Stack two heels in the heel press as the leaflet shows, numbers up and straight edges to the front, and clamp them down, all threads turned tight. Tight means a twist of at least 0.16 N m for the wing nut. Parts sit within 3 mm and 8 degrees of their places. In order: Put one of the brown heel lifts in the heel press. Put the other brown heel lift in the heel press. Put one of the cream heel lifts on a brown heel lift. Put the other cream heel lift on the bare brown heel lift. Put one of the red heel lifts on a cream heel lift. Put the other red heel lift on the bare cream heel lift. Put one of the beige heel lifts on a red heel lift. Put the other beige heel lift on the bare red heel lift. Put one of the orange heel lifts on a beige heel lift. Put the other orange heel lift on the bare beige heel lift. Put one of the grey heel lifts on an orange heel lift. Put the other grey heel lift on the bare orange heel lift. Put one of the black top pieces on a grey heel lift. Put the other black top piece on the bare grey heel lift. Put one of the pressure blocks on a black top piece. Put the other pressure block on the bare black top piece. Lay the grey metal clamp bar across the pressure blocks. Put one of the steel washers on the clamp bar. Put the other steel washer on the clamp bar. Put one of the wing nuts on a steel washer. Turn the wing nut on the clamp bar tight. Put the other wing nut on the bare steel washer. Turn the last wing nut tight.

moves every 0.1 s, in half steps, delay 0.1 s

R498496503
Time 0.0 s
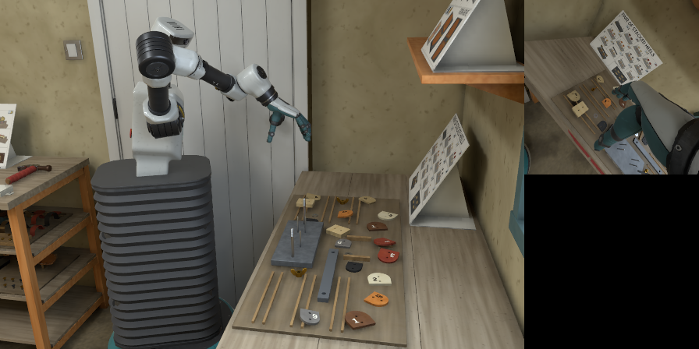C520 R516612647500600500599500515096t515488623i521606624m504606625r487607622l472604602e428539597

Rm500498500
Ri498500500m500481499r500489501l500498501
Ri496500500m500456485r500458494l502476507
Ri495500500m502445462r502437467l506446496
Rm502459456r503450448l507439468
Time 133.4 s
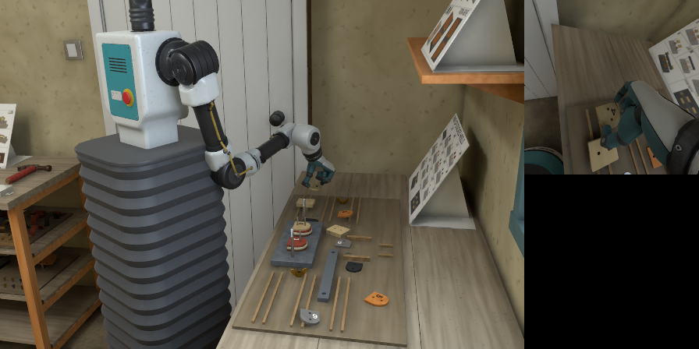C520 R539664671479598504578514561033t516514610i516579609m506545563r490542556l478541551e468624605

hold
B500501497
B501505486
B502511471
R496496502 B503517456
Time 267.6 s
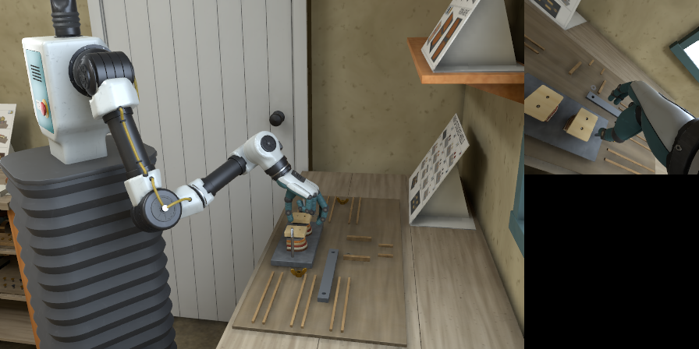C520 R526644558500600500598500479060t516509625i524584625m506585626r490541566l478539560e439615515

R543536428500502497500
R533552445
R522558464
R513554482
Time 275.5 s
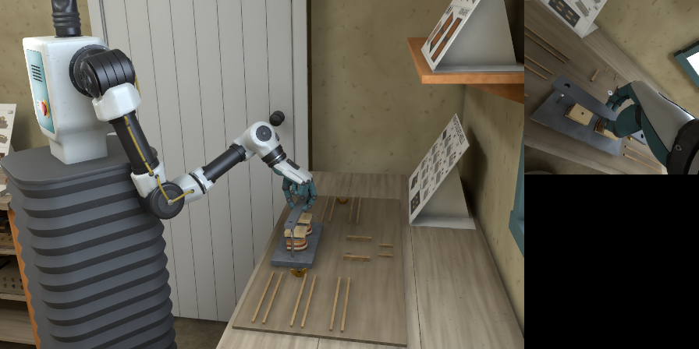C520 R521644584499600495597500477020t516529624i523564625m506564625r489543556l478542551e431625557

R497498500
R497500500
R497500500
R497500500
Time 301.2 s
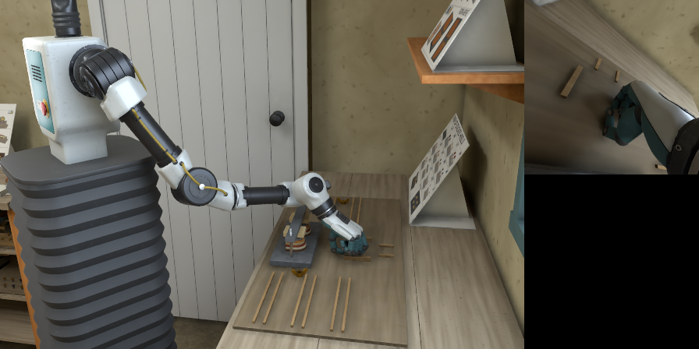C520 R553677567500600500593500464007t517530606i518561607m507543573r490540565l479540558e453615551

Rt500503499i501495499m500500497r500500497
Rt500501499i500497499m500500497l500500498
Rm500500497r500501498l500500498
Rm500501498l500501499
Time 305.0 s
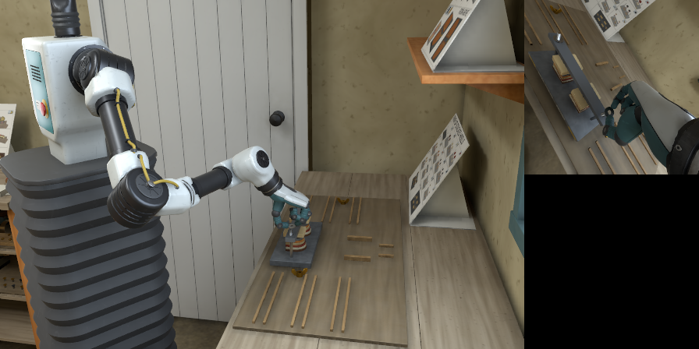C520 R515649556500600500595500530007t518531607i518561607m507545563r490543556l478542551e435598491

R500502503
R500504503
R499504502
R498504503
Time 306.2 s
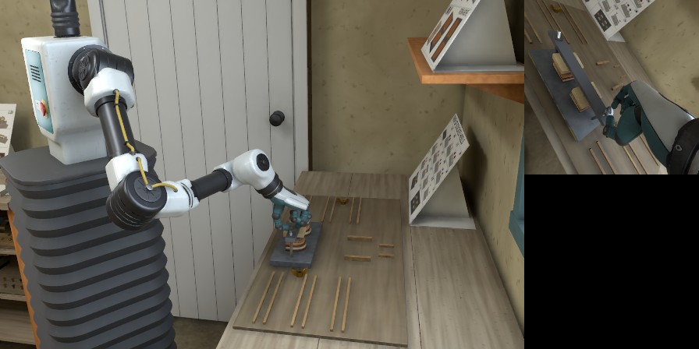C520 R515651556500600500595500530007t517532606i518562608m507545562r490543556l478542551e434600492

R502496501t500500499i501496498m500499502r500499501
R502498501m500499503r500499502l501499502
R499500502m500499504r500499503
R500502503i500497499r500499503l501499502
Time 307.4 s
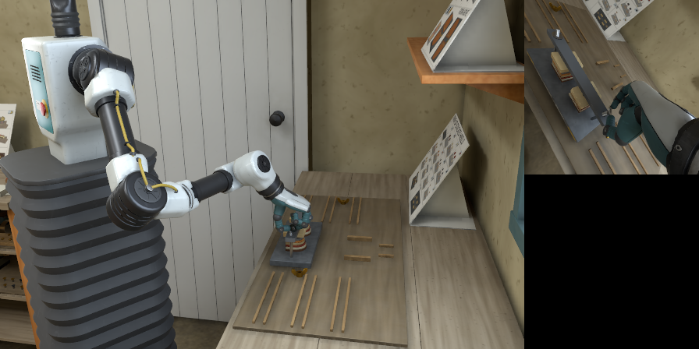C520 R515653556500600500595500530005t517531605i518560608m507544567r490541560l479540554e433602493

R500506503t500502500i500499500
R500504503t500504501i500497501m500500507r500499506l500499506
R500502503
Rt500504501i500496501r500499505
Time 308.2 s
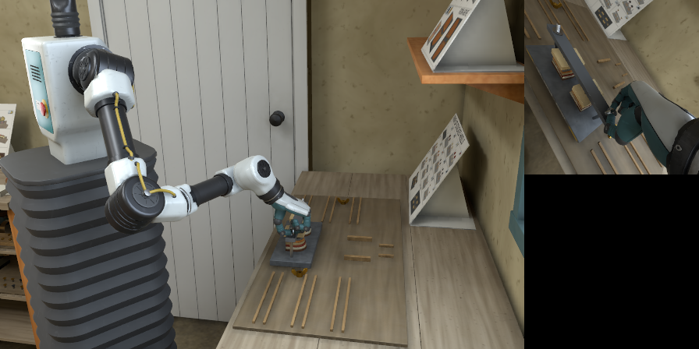C520 R515655556500600500595500530000t517534606i519554608m507544574r490540566l479539560e432603494

Rt501505498i501496498
Rt501505498m500500497r500500497l501501497
Rm500500497r500500497l501500498
Ri501496498m500500497r500500497l500500498
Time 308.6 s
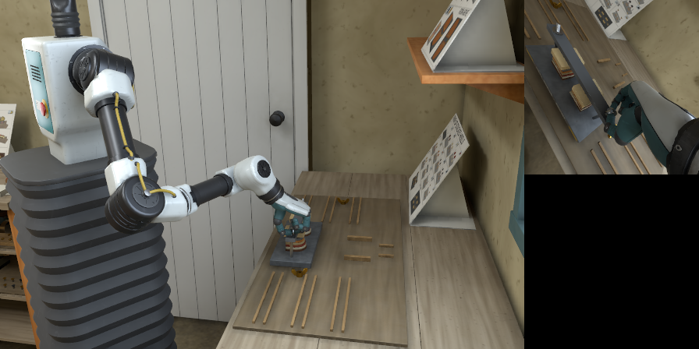C520 R515655556500600500595500530000t517535606i519553607m507544571r490540563l479540557e432603494

Rm500500497r500500497l500500498
Rm500500497r500500497l500500498
Rm500500497r500501497l500501498
Rt501505498m500500497l500501498
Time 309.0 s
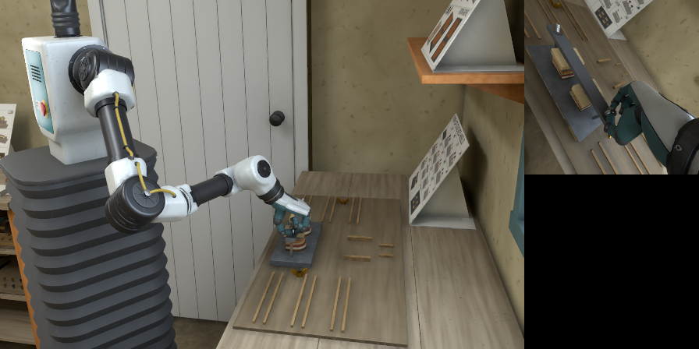C520 R515655556500600500595500530000t518535606i520553608m507544566r490540559l479540554e432603494

R499498502m500500497l500501498
R500498500m500501498r499501499
R501498498l500501499
R501498498t501505498i500495498m500501499r500501499
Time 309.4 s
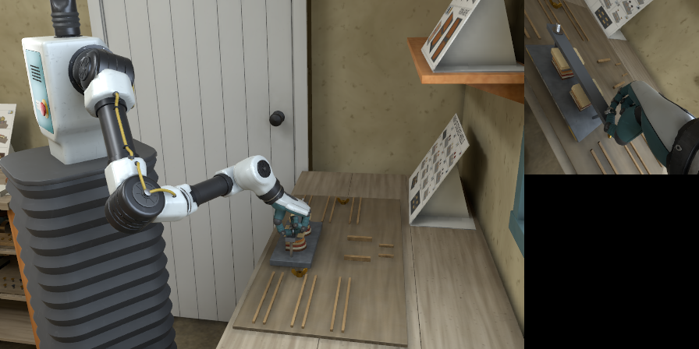C520 R516655555500600500595500530000t518536606i520553608m507544563r490541557l478541551e432603494

R501498498r500501499
R500496497t500502500i500497499m500500501
R501496496t500501500i500499499m500499503r500500502l501499502
R501496496m500499504r500500503
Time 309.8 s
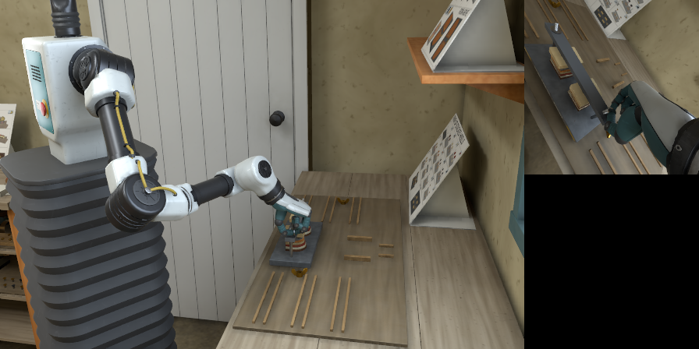C520 R516654554500600500595500530000t518538606i519552607m507545563r490542556l478542551e433602493

R501498496l501499503
R502498497t500502499i500497499m500500502r500500502
R502498497
hold
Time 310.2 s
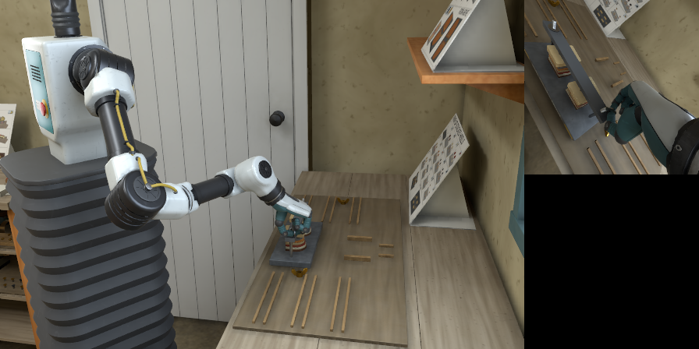C520 R516654553500600500595500530000t518538606i519551607m507544567r490542560l479541554e434599491

Rm500500501
hold
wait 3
R501498506
hold
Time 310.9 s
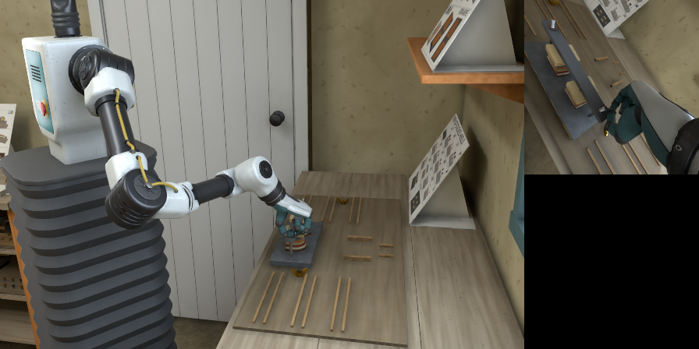C520 R516654553500600500595500530000t518538606i519551608m507544568r490542560l479541554e434599491

hold
hold
R509486501
R523476502
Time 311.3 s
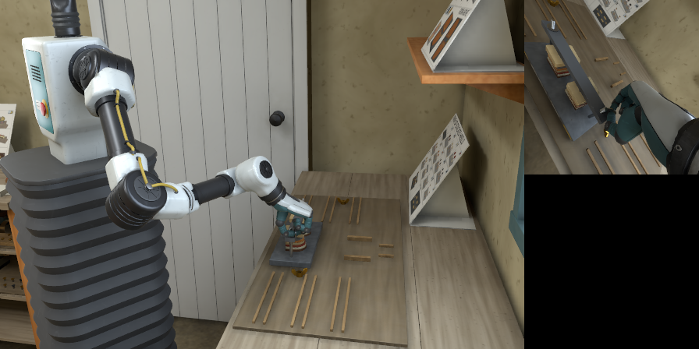C520 R517654553500600500595500530000t518538606i519551608m507544568r490542560l479541554e434600491

R548476504
R568486504
R575502504
R571524503
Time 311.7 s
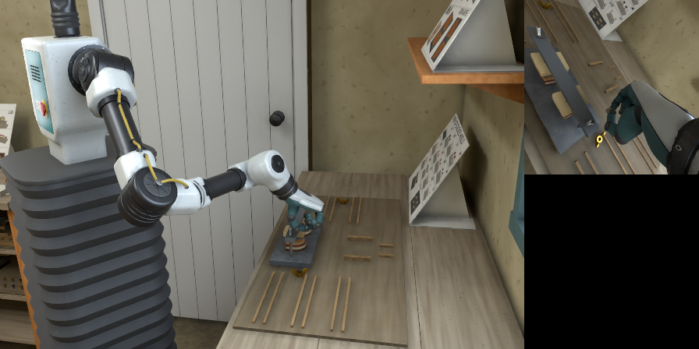C520 R526651553500600500595500530000t518538606i519551608m507544568r490542560l479541554e440600494

R559554502
R547576503t500503499m500500499
R528582502i501497498r500500499l500500499
R512572501t501504498i501496497m500500498r500501498
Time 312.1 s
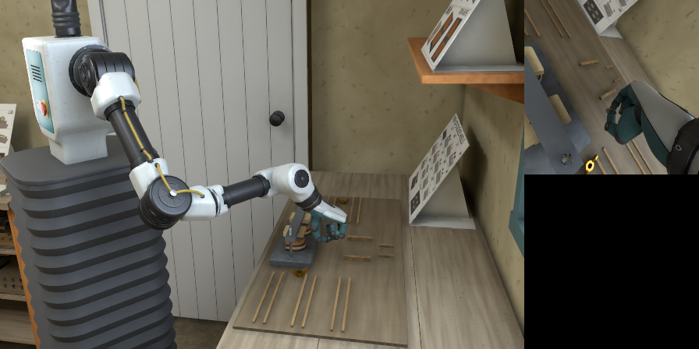C520 R539661553499600500595501530000t518538606i519551608m507544568r490542560l479541554e444609510

R503554500m500500497r500501497l500501498
R499536502i501496498
R497520500t500502499i500498499m500501499
R497508500m499500502r500499501l500499501
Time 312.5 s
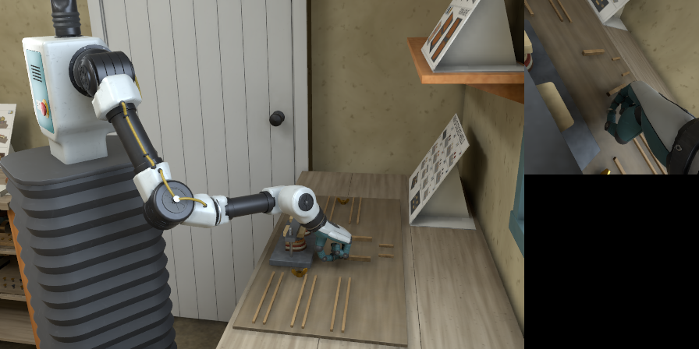C520 R541675553499600500595500530000t518538606i520551607m507544564r490543557l478541552e443614518

R499502502r500499502
R499500502m500500503l500499502
hold
hold
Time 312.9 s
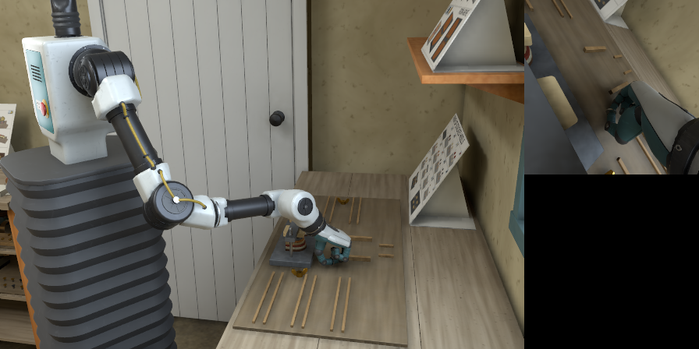C520 R541676553500600500595500530000t517538606i519551608m506544566r490541559l478540554e443615519

hold
hold
R497496500
hold
hold
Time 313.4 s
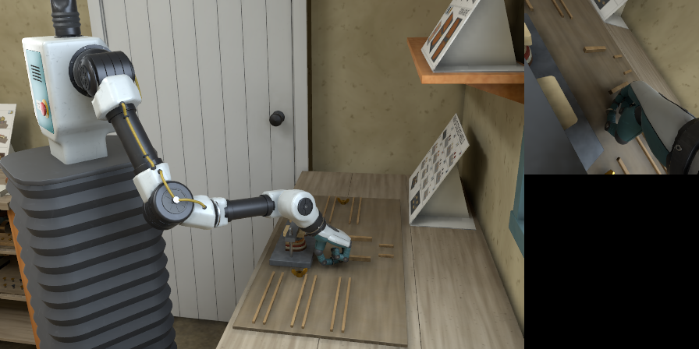C520 R541676553500600500595500530000t517538606i519551608m507544568r490542559l478540554e443615519

R497498500
hold
Rt500501500r500500501
R502496501i500499500
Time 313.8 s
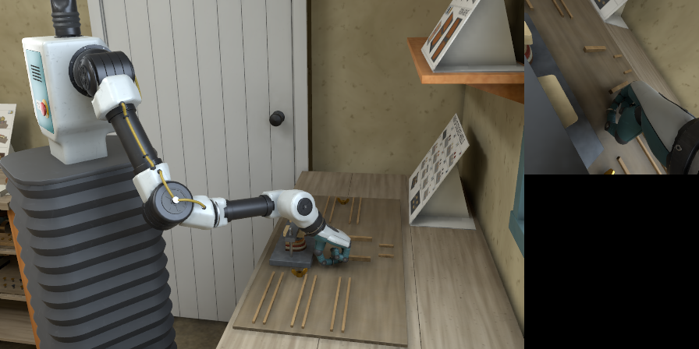C520 R541676553500600500595500530000t517538606i519551608m507544568r490541560l478540554e443615518

R505496503t500499500i500501500r500500499
R507496505t500497500i500503500r500500499
R507498505t500494501i499505500
R505496503t500489500i498515500m500500502r500500502l500500502
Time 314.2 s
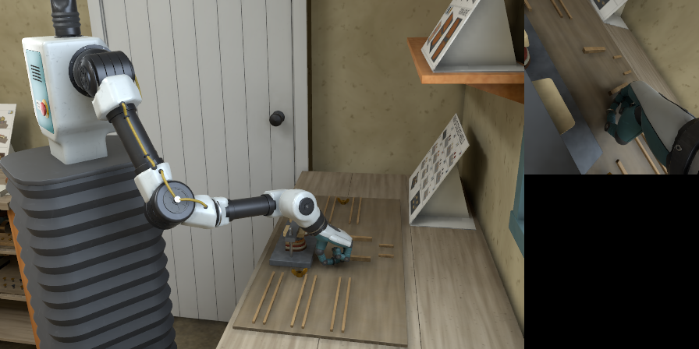C520 R542676554500600500595500530000t517536606i519553608m507544568r490541559l478540554e444614519

Rt500492500m500499504r500499505l501499504
Ri499509500
R500494500m499500504r500499503
Rr500500502l500500502
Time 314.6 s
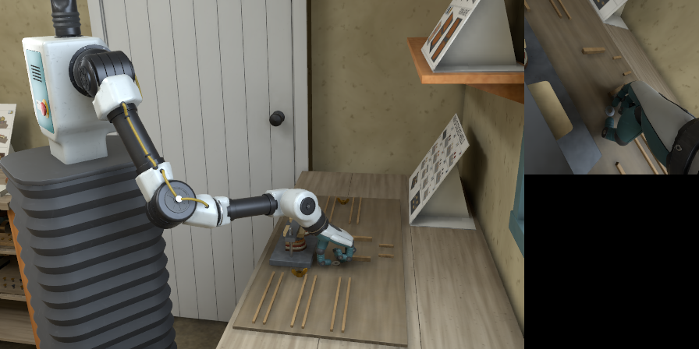C520 R542676554500600500595500530013t517527606i517567608m507543571r490540564l479539558e444614520

R502492501m500500502
R500490503
R499484502r500500501
R496478502
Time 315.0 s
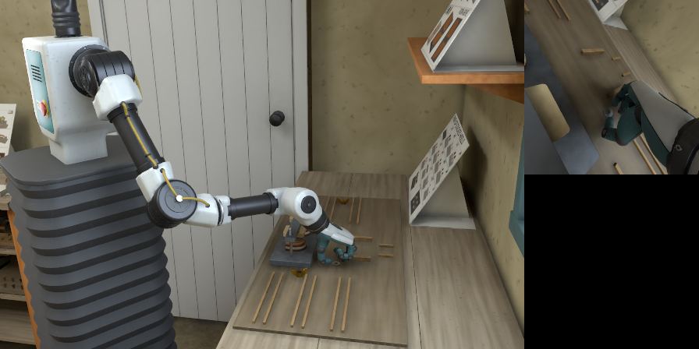C520 R543674554500600500595500530013t517527606i517567608m506544574r490541565l479539560e445614520

R494472501
R496472502
R496476502
R498484503
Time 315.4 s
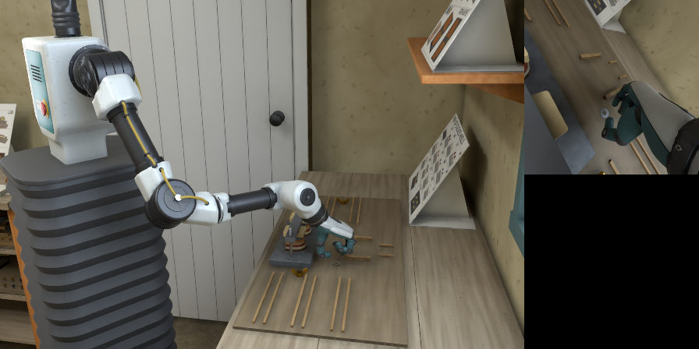C520 R542670554500600500595500530013t517527607i517567608m506543574r490540566l479539560e445613517

hold
hold
hold
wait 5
R500514503
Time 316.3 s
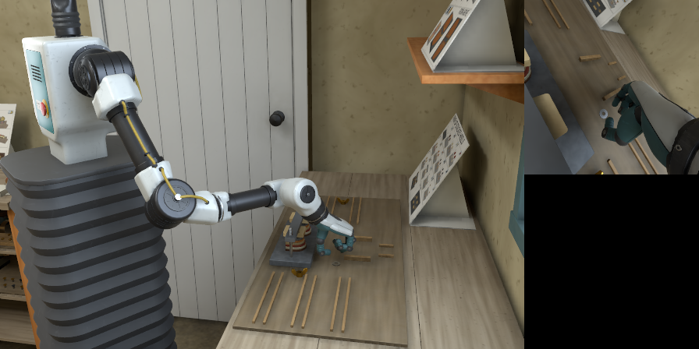C520 R542669554500600500595500530013t517527607i517567608m506543574r490540566l479539560e445613516

R502530504
R502534504
R502526501
R499516502
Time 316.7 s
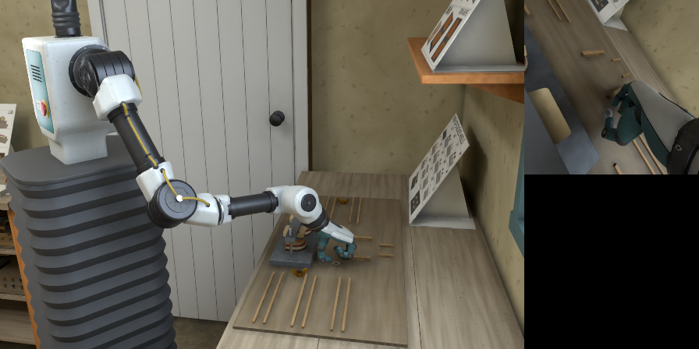C520 R543675554500600500595500530013t517527607i517567608m506543574r490540566l479539560e445614520

R499506502
hold
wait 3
Rt500505500i500495500
hold
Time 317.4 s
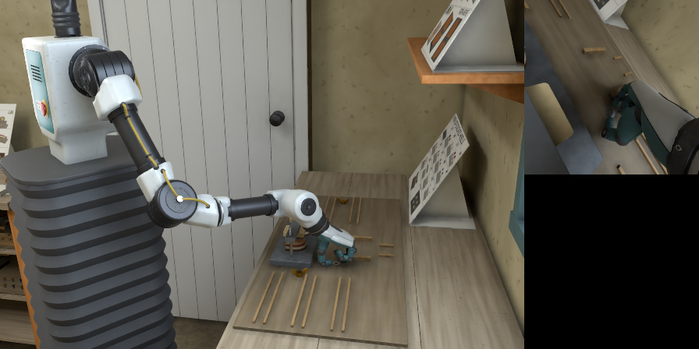C520 R543676554500600500595500530013t517527607i517567608m506543574r490540566l479539560e445615521

Ri500495500
Rt500502500i500495500
Rt500497499i500499499
Rt500500498i500497498m500500499r500500499l500500499
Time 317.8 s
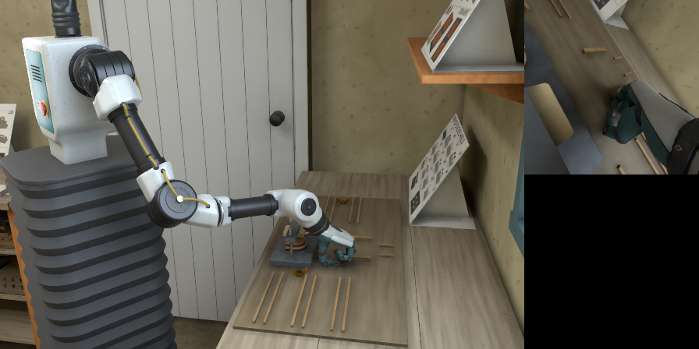C520 R543676555500600500595500530007t517531607i518562608m506543574r490540566l479539560e445615521

Rt501503498i501497498m500500497r500500497l501500497
Rt501505499i501495499
Rm500500497r500500497l501500497
Ri501494498m500500497r499500497l500500498
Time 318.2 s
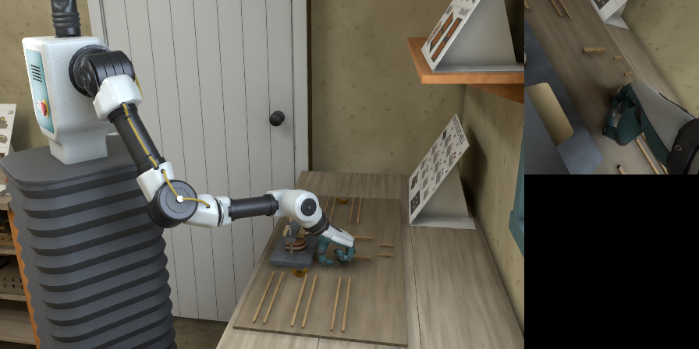C520 R543677554500600500595500530007t518531606i518562608m507544571r491540564l479539557e445615522

Rt500504498m500500497l500500498
Rm500500497r500500497l500500498
hold
Rm500500497r500501497l500501498
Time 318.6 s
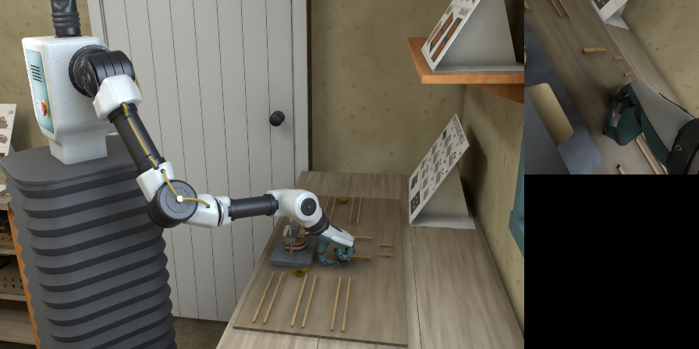C520 R543676555500600500595500530007t518531607i518561608m507544567r490540560l479539554e445615521

hold
Rm500500497r500501498l500501498
hold
R499496502
R499492502m500501499r499501499l500501499
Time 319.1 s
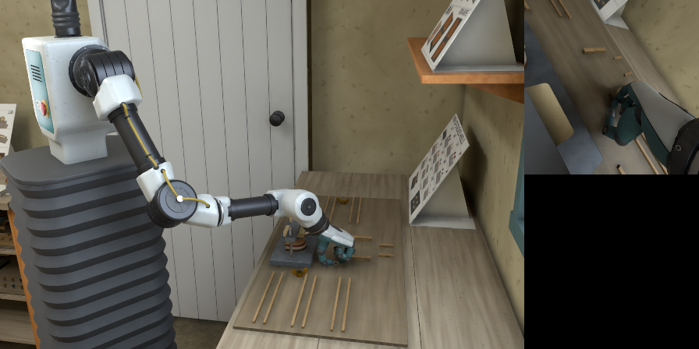C520 R543676555500600500595500530007t518531607i518561608m507544564r490541557l478541552e445615521

R499488502
R497484500
R497476500
R499464502
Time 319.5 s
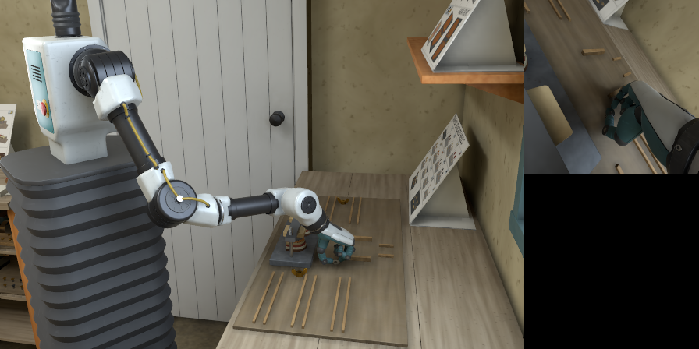C520 R543675554500600500595500530007t518531607i518561608m507545563r490542556l478542551e445614521

R496448502
R492432501
R482414502
R469404503
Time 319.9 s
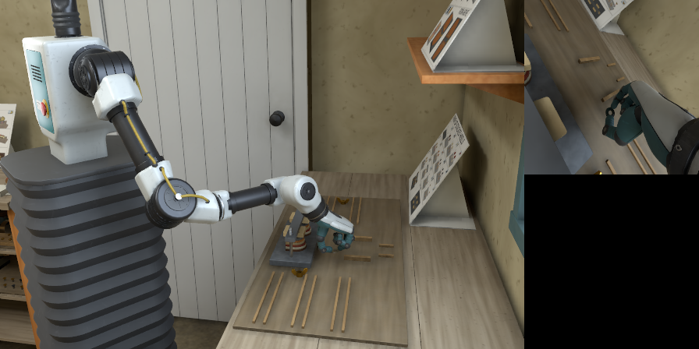C520 R542665554500600500595500530007t518531607i518561608m507545563r490542556l478542551e445612515

R453408504
R441430505
R431458508
R424480510
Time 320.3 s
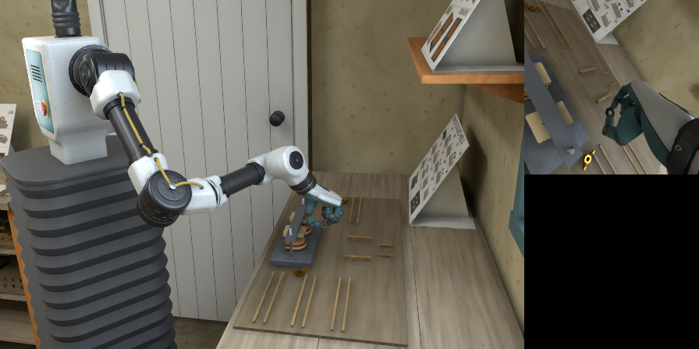C520 R534647555500600500595500530007t518531607i518561608m507545563r490542556l478542551e445602500

R425498509
R431506508
R449512506
R469516505
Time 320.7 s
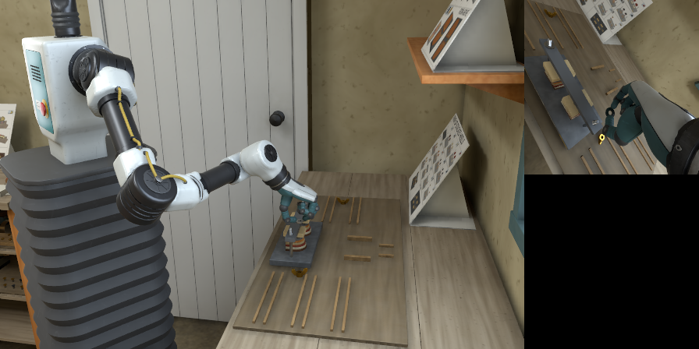C520 R518646556500600500595500530007t518531607i518561608m507545563r490542556l478542551e438597491

R485514504
hold
hold
hold
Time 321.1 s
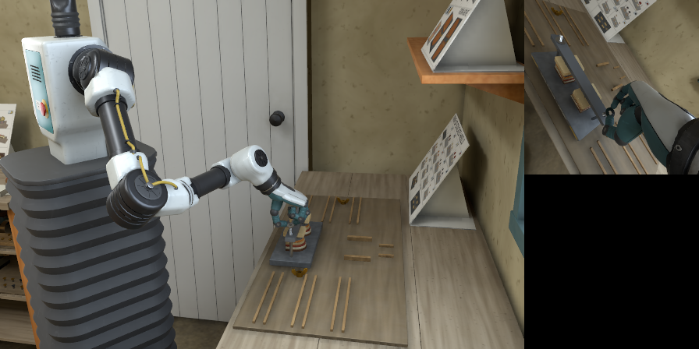C520 R514649557500600500595500530007t518531607i518561608m507545563r490542556l478542551e434599491

R500498503
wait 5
R500500503
R500502503
R499502504
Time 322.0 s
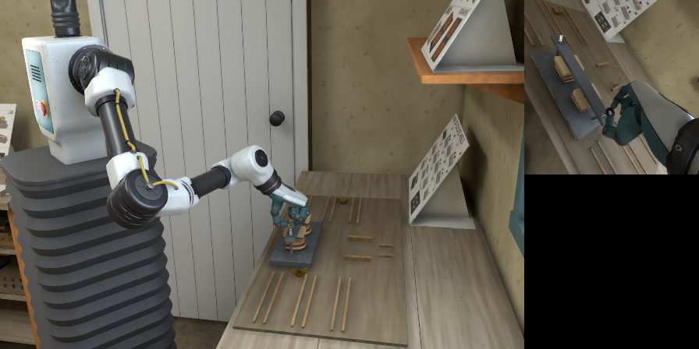C520 R514649557500600500595500530007t518531607i518561608m507545563r490542556l478542551e434600491

R499502504
R500504503
R500504503
R500504503
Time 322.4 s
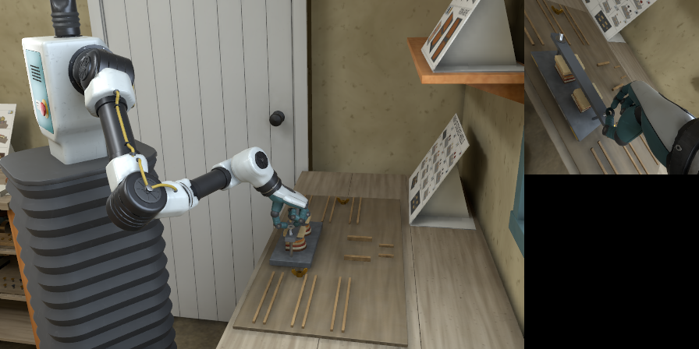C520 R514650557500600500595500530007t518531607i518561608m507545563r490542556l478542551e433601493

R500504503
hold
hold
hold
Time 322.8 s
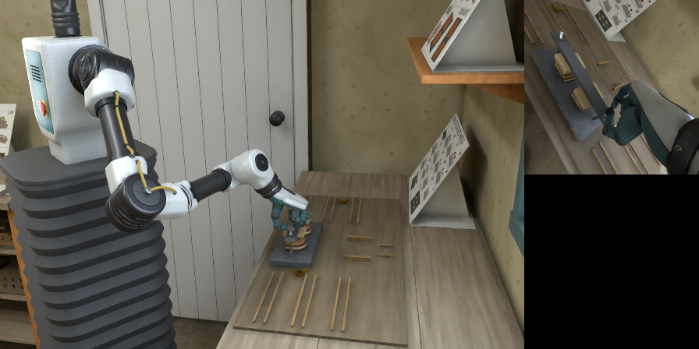C520 R514651557500600500595500530007t518531607i518561608m507545563r490542556l478542551e433602493

hold
hold
R499498504t499504498i501494497r500501499
hold
hold
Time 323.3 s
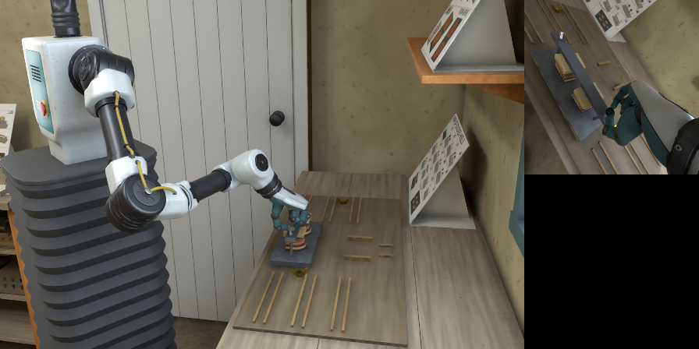C520 R514651557500600500595500530007t517531607i518561608m507545563r490543556l478542551e433603494

hold
R500504503
R500510503
R500512503
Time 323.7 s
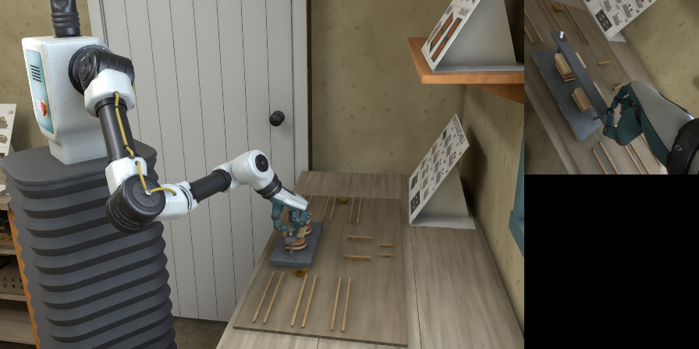C520 R514652557500600500595500530007t517531607i518561608m507545563r490543556l478542551e432603494

R500510503
R500506503
R499504502
hold
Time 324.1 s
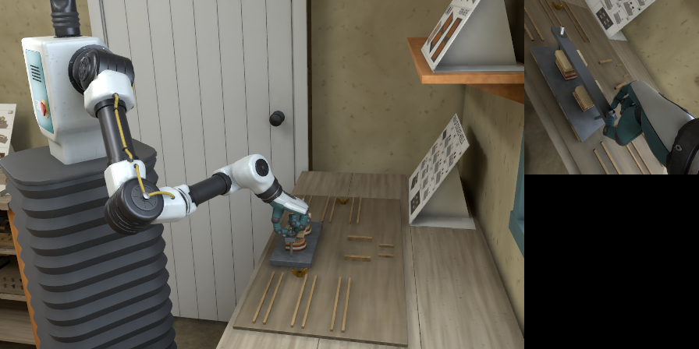C520 R514654557500600500595500530007t517531607i518561608m507545563r490543556l478542551e431605496

hold
R500498503
hold
Rt500503498i500496498
Rt500501499i500499499
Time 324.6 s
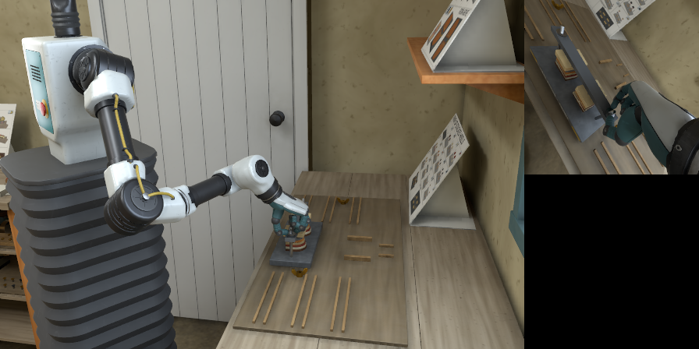C520 R514655557500600500595500530007t517531607i518561608m507545563r490543556l478542551e431605496

Rt500499500i500501500
Rt500496501i500503500
Rt500494501i500506500
Rt498486502i498516500m500499505r500499504l501498502
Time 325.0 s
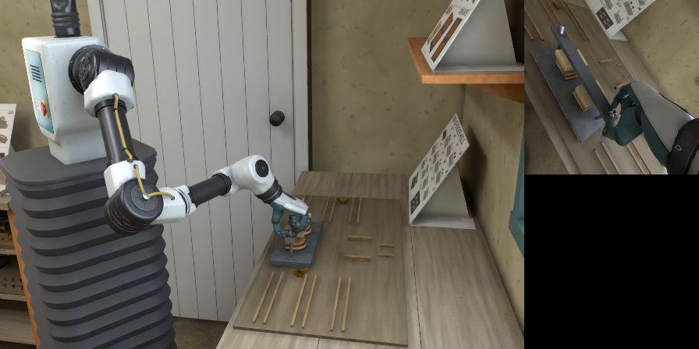C520 R514655557500600500595500530012t517527608i518564608m507545563r490543556l478542551e431605496

Rt498487501i498515501m500498507r500499503l501498505
Rt499491500m500499508r500498507l500499504
Rm500500506r500499504l500499503
Ri499501500m500501504l500500502
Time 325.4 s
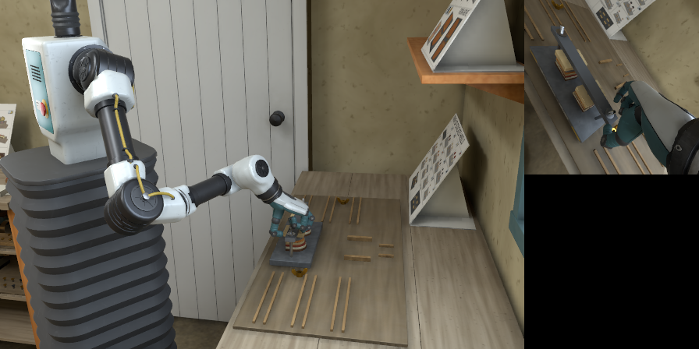C520 R514655557500600500595500530031t516515609i516579609m507543571r490541561l478540555e431605496

Rr500500502
R499494502r500500502l501500502
R499492502m500500501r500500502
R499486502r500500502l500500502
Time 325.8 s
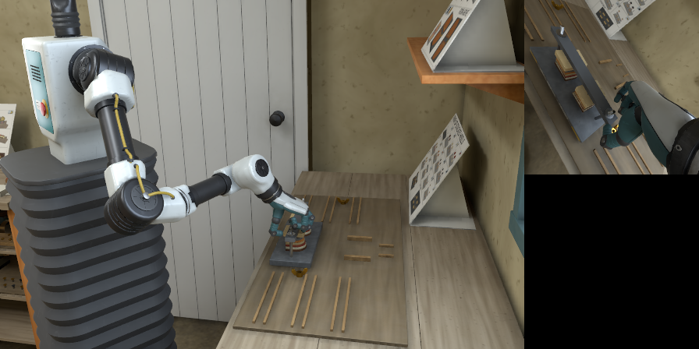C520 R514654557500600500595500530032t516514608i516579609m507544574r490541564l479539558e431605496

R499480504l500500502
R500466503
R500454503
R499448502
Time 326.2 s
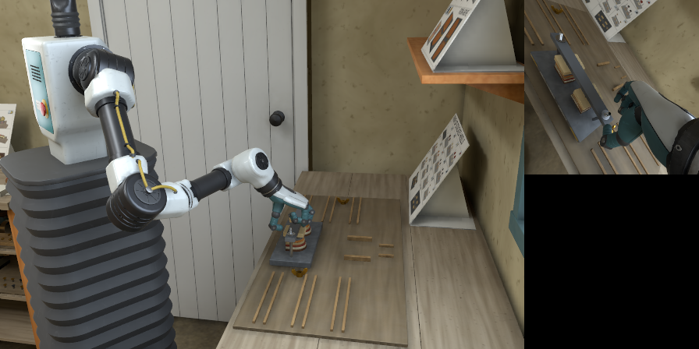C520 R514649557500600500595500530032t516514608i516579609m507544574r490541566l478539560e433602493

R499450502
R499468504
hold
hold
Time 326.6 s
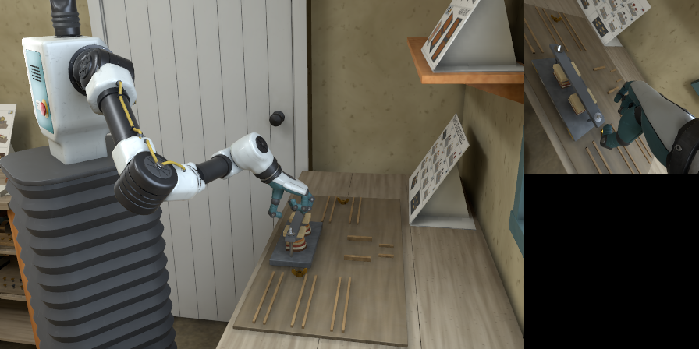C520 R514641557500600500595500530032t516514608i516579609m507544574r490541566l478539560e441589486

hold
hold
B503504500
B510511500
B517520500
